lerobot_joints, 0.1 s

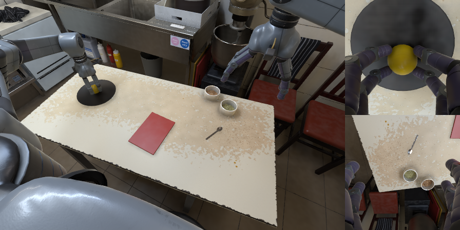R joints 100 30 -85 102 101 -98 -17, 601 -6 328, 0 0 -100, 0 100 0, 151, tips 22 -87 176, 22 87 176, -22 87 176, -22 -87 176. L joints 91 75 -123 46 -67 68 -153, 540 751 38, 0 0 -100, -50 -87 0, 37, tips 22 28 176, 22 -28 175, -22 -29 176, -22 29 175. Torso joints 640. Camera 117 35 675, 55 28 -78, 46 -89 0
{"right_j1.pos": 99.8, "right_j2.pos": 29.5, "right_j3.pos": -84.7, "right_j4.pos": 101.9, "right_j5.pos": 100.5, "right_j6.pos": -98.1, "right_j7.pos": -16.5, "right_grip.pos": 100, "right_thumb_x.pos": 22.1, "right_thumb_y.pos": -87.4, "right_thumb_z.pos": 176.0, "right_index_x.pos": 22.1, "right_index_y.pos": 87.2, "right_index_z.pos": 176.1, "right_middle_x.pos": -22.1, "right_middle_y.pos": 87.2, "right_middle_z.pos": 176.1, "right_ring_x.pos": -22.1, "right_ring_y.pos": -87.2, "right_ring_z.pos": 176.1, "left_j1.pos": 90.5, "left_j2.pos": 74.8, "left_j3.pos": -122.7, "left_j4.pos": 46.4, "left_j5.pos": -66.6, "left_j6.pos": 67.6, "left_j7.pos": -153.1, "left_grip.pos": 24, "left_thumb_x.pos": 22.2, "left_thumb_y.pos": 27.6, "left_thumb_z.pos": 175.5, "left_index_x.pos": 22.1, "left_index_y.pos": -28.2, "left_index_z.pos": 175.4, "left_middle_x.pos": -22.1, "left_middle_y.pos": -29.1, "left_middle_z.pos": 175.6, "left_ring_x.pos": -22.1, "left_ring_y.pos": 29.3, "left_ring_z.pos": 175.3, "t1.pos": 639.8}

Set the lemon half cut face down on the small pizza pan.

{"right_j1.pos": 99.8, "right_j2.pos": 29.6, "right_j3.pos": -84.7, "right_j4.pos": 102.0, "right_j5.pos": 100.6, "right_j6.pos": -98.1, "right_j7.pos": -16.5, "right_grip.pos": 100, "right_thumb_x.pos": 22.1, "right_thumb_y.pos": -87.4, "right_thumb_z.pos": 176.0, "right_index_x.pos": 22.1, "right_index_y.pos": 87.2, "right_index_z.pos": 176.1, "right_middle_x.pos": -22.1, "right_middle_y.pos": 87.2, "right_middle_z.pos": 176.1, "right_ring_x.pos": -22.1, "right_ring_y.pos": -87.2, "right_ring_z.pos": 176.1, "left_j1.pos": 88.6, "left_j2.pos": 74.0, "left_j3.pos": -122.6, "left_j4.pos": 45.5, "left_j5.pos": -65.2, "left_j6.pos": 66.3, "left_j7.pos": -153.6, "left_grip.pos": 14, "left_thumb_x.pos": 22.1, "left_thumb_y.pos": 20.2, "left_thumb_z.pos": 173.4, "left_index_x.pos": 22.1, "left_index_y.pos": -18.2, "left_index_z.pos": 172.5, "left_middle_x.pos": -22.1, "left_middle_y.pos": -17.3, "left_middle_z.pos": 172.6, "left_ring_x.pos": -22.1, "left_ring_y.pos": 17.8, "left_ring_z.pos": 172.3, "t1.pos": 639.8}
